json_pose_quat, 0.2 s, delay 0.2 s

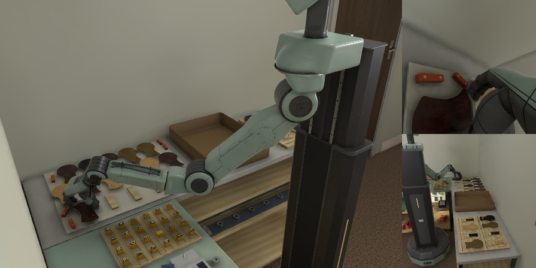R 655 -492 29, -23 -27 -94, 69 -72 3, 81, tips 19 7 149, 31 108 150, 8 106 150, -13 49 73. Base. Camera 852 675 879, -48 -75 -45, -84 54 -2
{"arm": {"position": [0.655, -0.492, 0.029], "rotation": [0.082, 0.914, 0.366, -0.158], "gripper": 0.081, "thumb": [0.019, 0.007, 0.149], "index": [0.031, 0.108, 0.150], "middle": [0.008, 0.106, 0.150], "ring": [-0.013, 0.049, 0.073]}, "base": [0.000, 0.000, 0.000]}

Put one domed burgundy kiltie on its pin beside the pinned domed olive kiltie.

{"arm": {"position": [0.655, -0.492, 0.036], "rotation": [0.081, 0.914, 0.366, -0.158], "gripper": 0.079, "thumb": [0.019, 0.008, 0.149], "index": [0.031, 0.105, 0.150], "middle": [0.008, 0.107, 0.150], "ring": [-0.013, 0.050, 0.073]}}
